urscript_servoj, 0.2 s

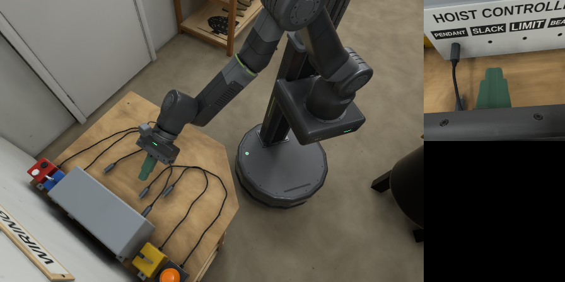R joints 85 50 85 -80 -27 -122, 204 -708 78, 50 -65 -58, -79 -61 0, 0. Torso joints 438. Base. Camera 507 -586 733, -47 13 -87, 28 96 -1
servoj([1.4921, 0.8746, 1.4814, -1.4013, -0.4705, -2.1234])
rq_move(255)
set_torso([0.438])
set_base([0.000, 0.000, 0.0000])

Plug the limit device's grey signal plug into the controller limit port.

servoj([1.4900, 0.8723, 1.4865, -1.3937, -0.4695, -2.1302])
set_base([0.000, 0.000, -0.0004])
